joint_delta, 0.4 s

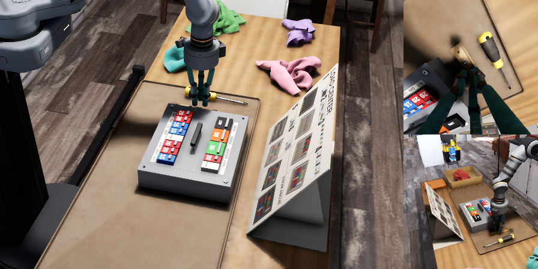R joints -42 46 50 97 -10 38 -22, 576 84 894, 0 0 -100, -16 99 0, 20. Torso joints 832. Base. Camera 836 -1157 1837, -15 75 -65, 97 22 3

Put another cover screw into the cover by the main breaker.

R499501503500502494501500 B500500500
